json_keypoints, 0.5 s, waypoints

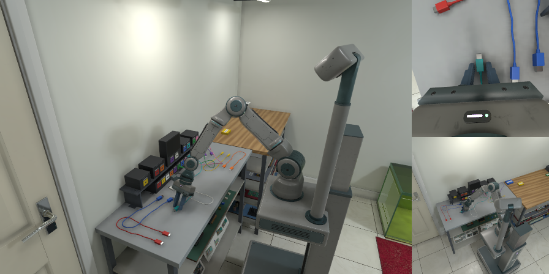R 551 250 16, 14 47 -87, 95 -31 -1, 26. Base. Camera 65 1116 848, 33 -85 -42, -93 -36 0
{"arm": {"points": [533.6, 192.8, 119.9, 529.2, 256.7, 15.8, 572.6, 242.3, 15.2]}, "base": [0.0, 0.0, 0.000]}

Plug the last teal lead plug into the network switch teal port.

{"arm": {"points": [533.8, 192.9, 118.8, 541.5, 252.7, 14.6, 560.5, 246.5, 14.3]}}
